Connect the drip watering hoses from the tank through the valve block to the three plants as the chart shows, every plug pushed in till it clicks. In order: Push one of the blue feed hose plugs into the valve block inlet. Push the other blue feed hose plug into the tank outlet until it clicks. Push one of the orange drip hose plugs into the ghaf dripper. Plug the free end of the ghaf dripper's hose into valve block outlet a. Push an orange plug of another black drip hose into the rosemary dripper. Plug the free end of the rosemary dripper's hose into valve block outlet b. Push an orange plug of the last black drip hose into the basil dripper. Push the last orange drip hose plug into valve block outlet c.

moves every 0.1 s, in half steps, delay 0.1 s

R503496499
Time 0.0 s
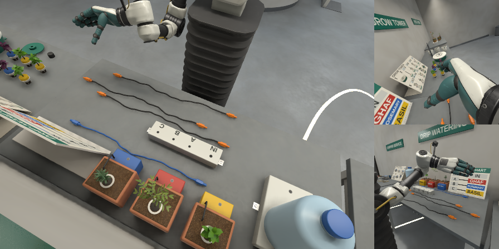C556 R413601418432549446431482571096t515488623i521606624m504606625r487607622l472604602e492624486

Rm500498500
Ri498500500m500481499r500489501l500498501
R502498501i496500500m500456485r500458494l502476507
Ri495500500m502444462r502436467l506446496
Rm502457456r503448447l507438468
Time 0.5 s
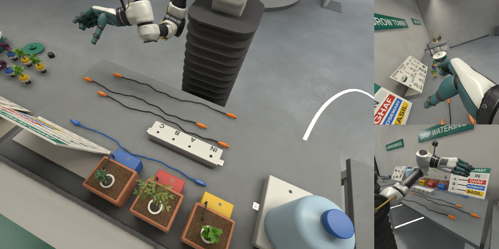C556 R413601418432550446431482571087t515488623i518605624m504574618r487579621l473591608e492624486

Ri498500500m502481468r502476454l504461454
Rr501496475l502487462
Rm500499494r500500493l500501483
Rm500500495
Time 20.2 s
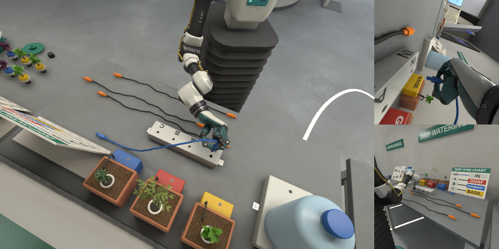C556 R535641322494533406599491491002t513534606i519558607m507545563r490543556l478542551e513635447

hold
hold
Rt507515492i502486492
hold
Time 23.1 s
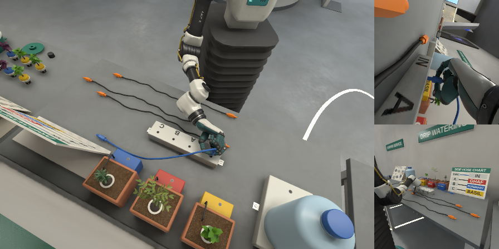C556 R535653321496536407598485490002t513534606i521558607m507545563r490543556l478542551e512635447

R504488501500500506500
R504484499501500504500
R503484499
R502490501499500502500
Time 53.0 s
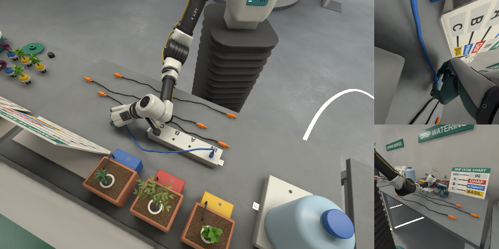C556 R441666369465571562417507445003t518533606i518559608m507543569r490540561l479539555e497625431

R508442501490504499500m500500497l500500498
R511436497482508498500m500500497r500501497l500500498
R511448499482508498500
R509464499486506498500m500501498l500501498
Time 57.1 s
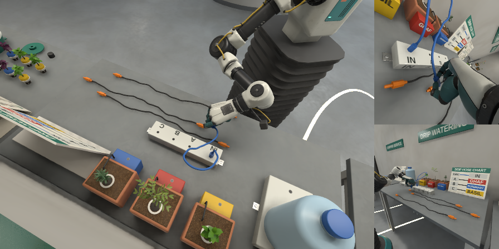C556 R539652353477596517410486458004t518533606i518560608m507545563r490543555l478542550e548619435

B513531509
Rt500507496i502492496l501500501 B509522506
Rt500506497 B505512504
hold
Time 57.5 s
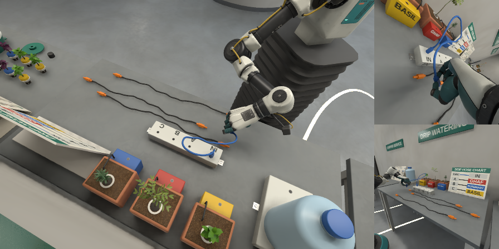C556 R555652349477596516411486456004t518533606i518560608m507545563r490543555l478542550e564619430

hold
hold
hold
hold
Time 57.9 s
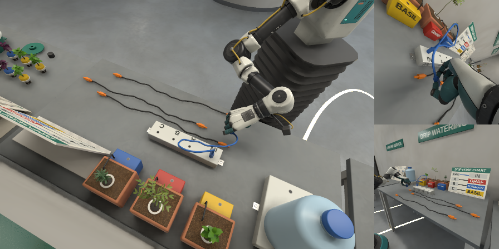C556 R554652349477596516411486456004t518533606i519559608m507545563r490543556l478542551e565619429

hold
hold
hold
hold
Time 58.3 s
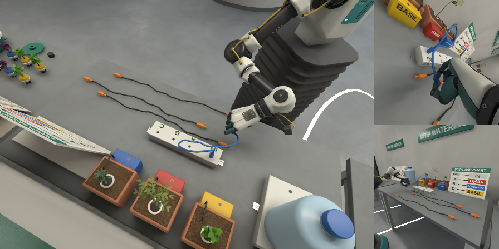C556 R555652349477596516411486456004t518533606i519559608m507545563r490543556l478542551e565619429

hold
hold
hold
hold
hold
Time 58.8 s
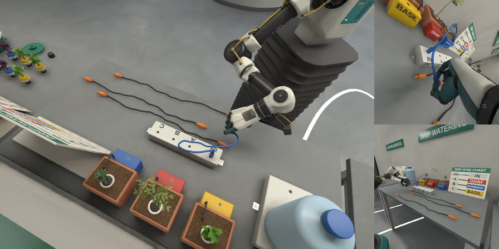C556 R555652349477596516411486456004t518533606i519559608m507545563r490543556l478542551e565619429

hold
hold
R515498486490506499500
R528500471478514497500
R541502459466520495500t500507496
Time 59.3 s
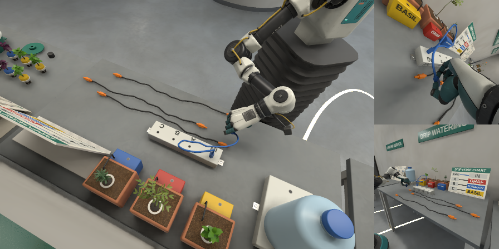C556 R556652348478596514411485458004t518533606i519559608m507545563r490543556l478542551e567620429

R548504451460524495500
R554504446455526496500
R556502445455526496500t500509495i501490495
R560496446458526494500t500510494i501489494
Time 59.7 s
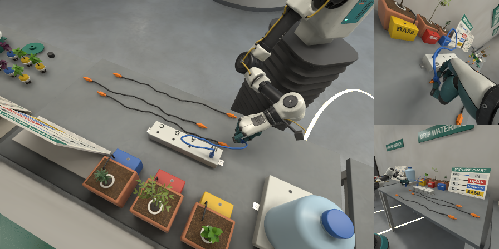C556 R565653337482598490404480478004t518533606i519560608m507545563r490543556l478542551e583630425

R568490447456524492500t501512494i502487493
R578484444458520493500t501514492i503486491
R584480444460514493500t501515491i503484490
R590474445461512491500t501514492i501486492
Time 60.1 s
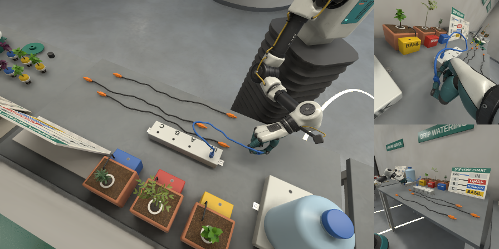C556 R579652325483592464402482501004t518533606i520559608m507545563r490543556l478542551e602634419

R588472449463510492500t501515491i503485491
R588472449463510492500t501513493i501486492
R583478452465512492500t501509495i497491495
R562496459470510494500t501507496i500492496
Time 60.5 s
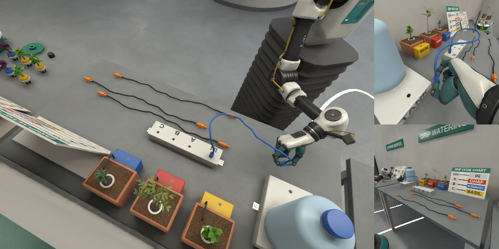C556 R598646312484579441401490514004t517533606i519559608m507545563r490543556l478542551e622634413

R543514466476506496500t501508495i502492495
R518524477484504497500t501510494i502490494
R504524487491502497500t500506496i501493496
R499514496t500508495i501491495
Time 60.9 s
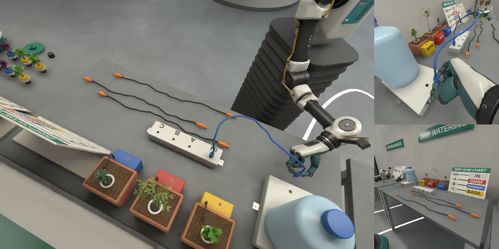C556 R608648304483569429402497521004t519533606i519559608m507545563r490543556l478542551e630632410

R499504502t499506496i501493496
hold
hold
hold
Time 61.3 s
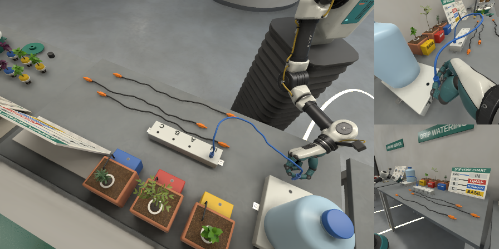C556 R608651303483568428402498521004t518533606i518559608m507545563r490543556l478542551e629632410

hold
hold
hold
hold
hold
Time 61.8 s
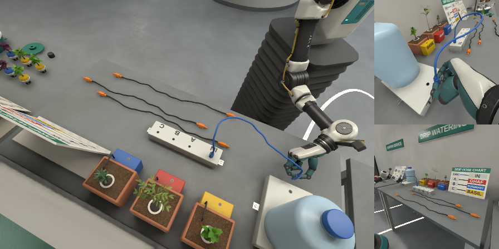C556 R608651303483568428402498521004t518533606i518559608m507545563r490543556l478542551e629632410

hold
R503496503
hold
hold
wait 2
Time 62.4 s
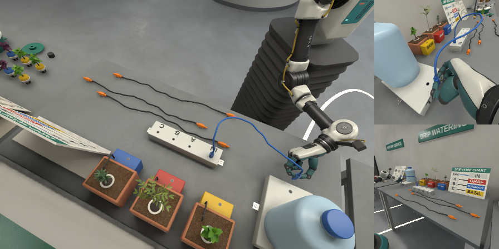C556 R608651303483568428402498521004t518533606i518559608m507545563r490543556l478542551e629632410

hold
hold
hold
hold
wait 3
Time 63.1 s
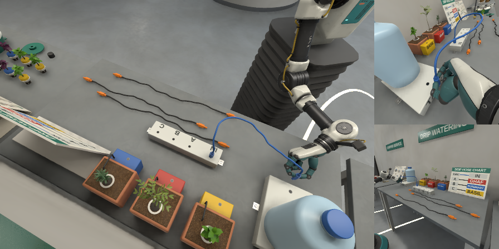C556 R608651303483568428402498521004t518533606i518559608m507545563r490543556l478542551e629632410

hold
hold
hold
hold
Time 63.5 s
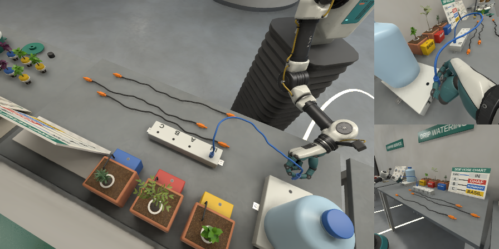C556 R608651303483568428402498521004t518533606i518559608m507545563r490543556l478542551e629632410

hold
hold
hold
hold
hold
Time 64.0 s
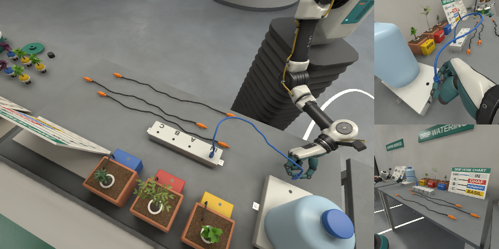C556 R608651303483568428402498521004t518533606i518559608m507545563r490543556l478542551e629632410

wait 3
R495496484501500503500
R489498463501500504500
R487498451503500505500
R487502456503500505500
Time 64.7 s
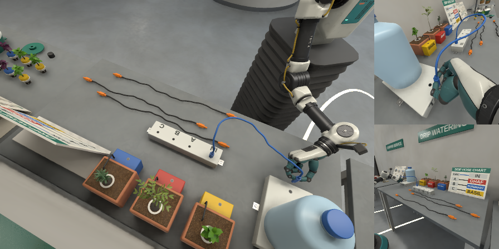C556 R607651301482568429402497521004t518533606i518559608m507545563r490543556l478542551e628631406

R493506470t499507496i502491495
R497514489t499506497i502492496
R500514500
R501510504499500502500
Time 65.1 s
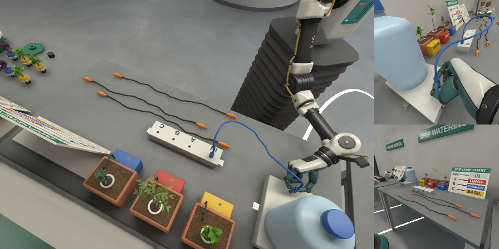C556 R605653292480568429402494521004t518533606i519559608m507545563r490543556l478542551e628628399

R501512504501500504500
R501514503502500507500t499507496i501491495
R502512501t499509495i501489494
R500508500t500511494i502488493
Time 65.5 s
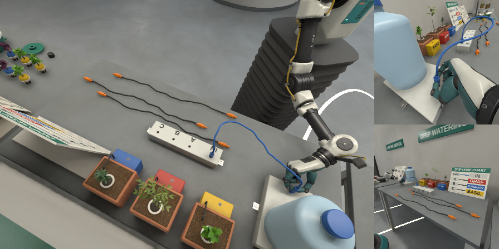C556 R605655293478567429403491521004t518533606i519559608m507545563r490543556l478542551e628628399

Rt500512493i502486492
Rt500514492i502485491
Rt501515492i499485491
hold
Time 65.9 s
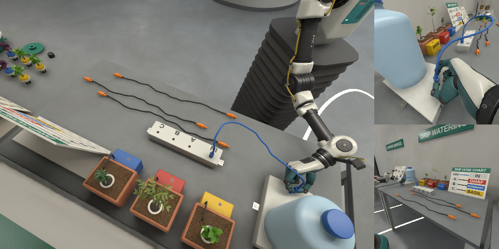C556 R605656293478567429403490521003t517534606i525558607m507545563r490543556l478542551e628628399

hold
hold
hold
hold
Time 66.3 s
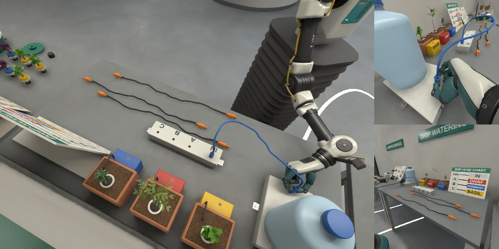C556 R604655292478567429403490521004t516533606i519559608m507545563r490543556l478542551e628628399

R503496503501500498500
R503488505501500496500
R503480505499500496500
R503476503499500496500t502511494i502488493
R503484503t502506496i501492495m500500499
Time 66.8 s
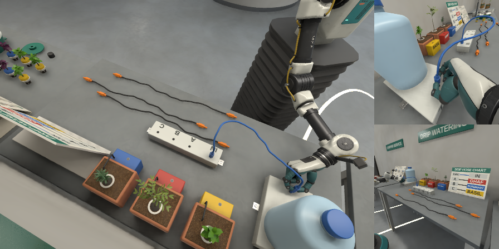C556 R605654293479568430403492521004t517533606i519559608m507545563r490543556l478542551e628628400

Ri501492496
hold
R501496503m500500501
hold
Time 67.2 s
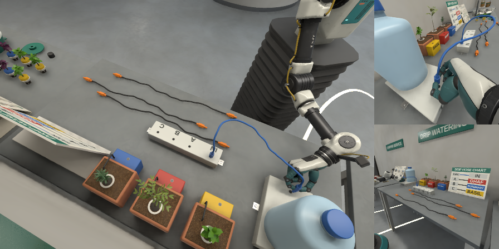C556 R605652293480568430402494521004t518533606i518559608m507545562r490543556l478542551e628628400

R499498502509500497500
R500500500518500496500
R499498497521500494500i502492495
R501500498518500496500t499506497i501493496
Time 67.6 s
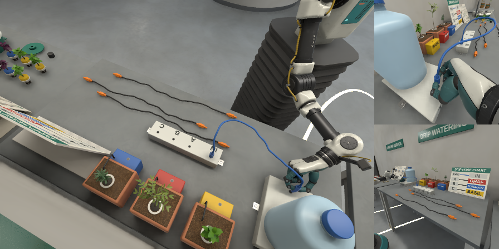C556 R605653293482574435402494521004t519533606i518559608m507545563r490543556l478542551e628627398

R500498500511500497500
hold
hold
hold
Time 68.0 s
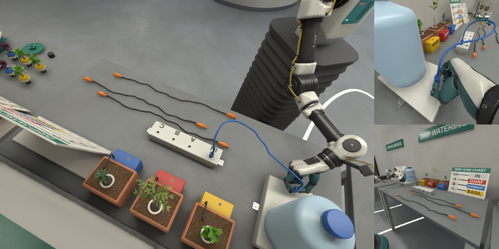C556 R605654293483579441402494520004t518533606i518559608m507545563r490543556l478542551e628625395

hold
hold
hold
R501504503502500501500
R501510503506500502500
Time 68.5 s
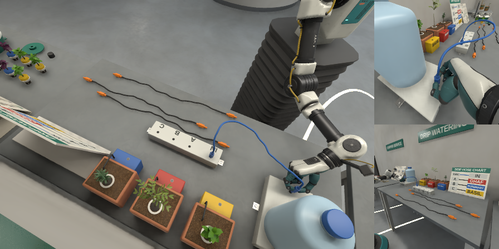C556 R605654293483579441402494520004t518533606i518559608m507545563r490543556l478542551e628625395

R501512503
R501510503501500503500
R501510503501500504500
R501510503503500505500t500508495i502491495
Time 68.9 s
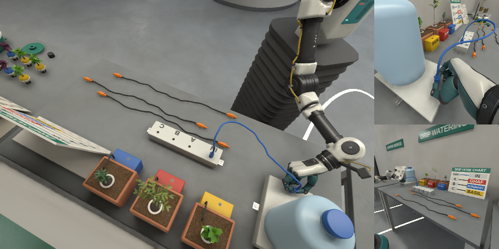C556 R605656293482580443402493520004t518533606i518559608m507545563r490543556l478542551e629625394

R501508503t500510495i502489495
R501506503501500503500t500511494i503488494
Rt500513493i503486493
Rt500515492i502485491
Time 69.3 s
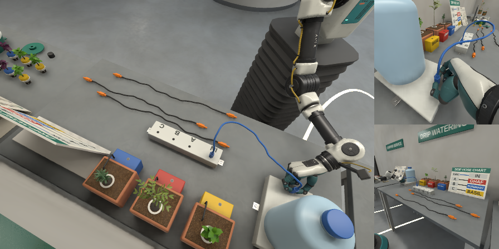C556 R605657293480580443403490520004t519533606i519559607m507545563r490543556l478542551e629624394

hold
hold
hold
hold
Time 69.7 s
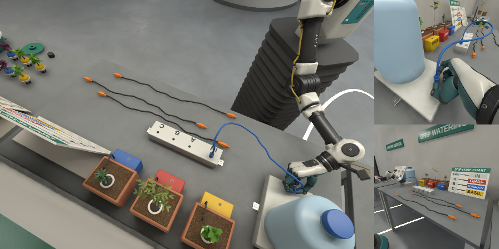C556 R605658293480580443403490520004t518533606i521559608m507545563r490543556l478542551e629624394

hold
R499504504t503522486i502480485
R499508504501500504500t503523485i502479484
R499512504t503525484i503477483
R501518504503500505500t503525483
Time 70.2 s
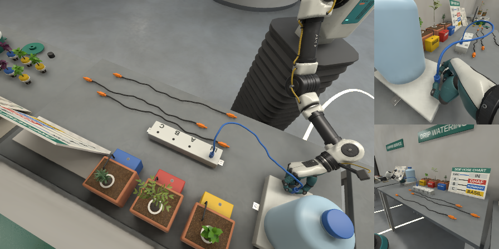C556 R605658293479580443403489520004t518533606i519559608m507545563r490543556l478542551e629624394

R501522504503500505500
R501524504
R501526504503500503500
R499526502
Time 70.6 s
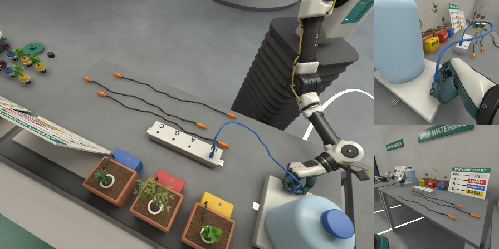C556 R605659293476579443403486521004t520533606i518559608m507545563r490543556l478542551e630624394

hold
R501522503
Rt500522486
hold
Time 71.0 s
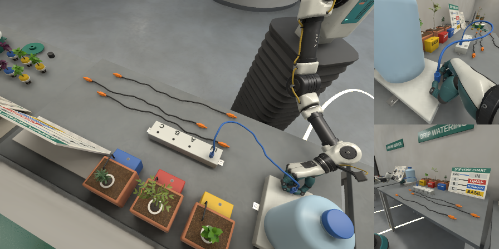C556 R604660293475579443403485521002t521535605i518559607m507545563r490543556l478542551e630624393

R503516503504498501500
hold
hold
R503516503502500501500
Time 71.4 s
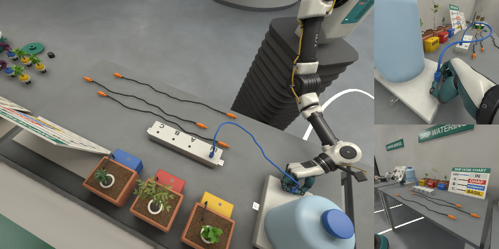C556 R604660293475579444403484520002t521535605i518559607m507545563r490543556l478542551e630624393

R503516503503500499500t499517490i504481489
R501508503500500494500t499506497i501493497
R501498503500500487500t500499500i500501500
R501496503t500497500i499503500
R501492503497500497500t500495500i499505500
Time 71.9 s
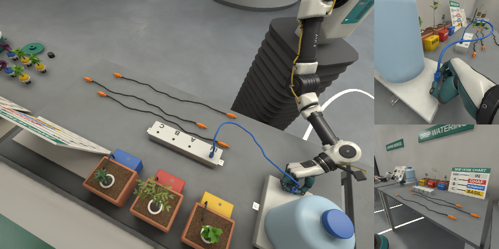C556 R605660293479580443403489520003t521534605i518560607m507545563r490543556l478542551e629624394

R501486503488500498500t498490501i499509500m500499505r500498504l500498504
R501478503480498498500t497491501m500498507l500499503
R501476503474498496500t497496501i500504500m500498507r500498507l501498506
R499474502470498496500m499500506r500499504l500499503
